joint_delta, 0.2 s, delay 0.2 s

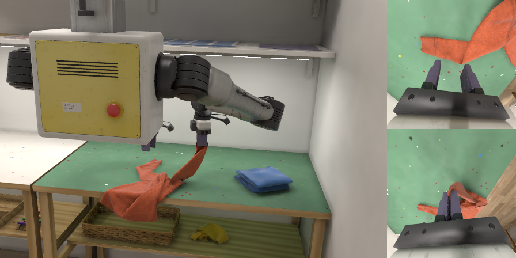R joints 58 41 -73 98 66 -89 123, 519 -218 942, 0 -1 -100, -94 -34 0, 3. L joints 72 10 -98 62 79 -72 -47, 590 26 881, -1 -1 -100, -97 23 0, 44. Torso joints 507. Base. Camera -984 -388 1456, 95 13 -29, 14 -99 3

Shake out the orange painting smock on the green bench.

R500500500500500500499497 L500499499499497499501502 B500500500
